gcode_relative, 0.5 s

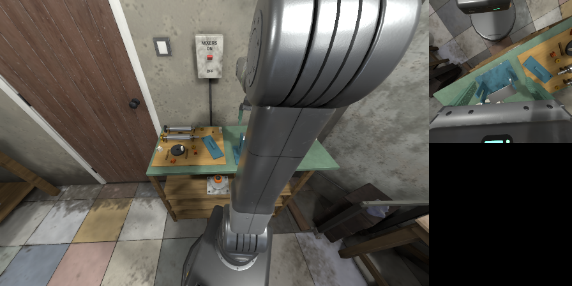R 434 54 315, 0 0 -100, 0 100 0, 110. Base. Head 21 44. Camera -94 29 685, 67 26 -69, 36 -93 0

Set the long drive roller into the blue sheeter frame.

G91 G1 X0.9 Y-0.4 Z-0.3
M100 (base) 28.9 29.8 12.6
